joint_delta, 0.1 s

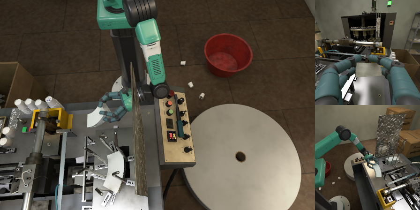R joints -18 63 89 98 -84 62, 633 -70 1063, 25 -96 -15, -97 -25 0, 14, tips 19 -21 143, 18 10 141, -18 34 146, -18 -36 146. Torso joints 914. Camera 983 120 1832, -42 4 -91, 9 100 1

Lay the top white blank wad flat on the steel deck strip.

R491533483514514515491t500505499i500496498m500469490r500532491
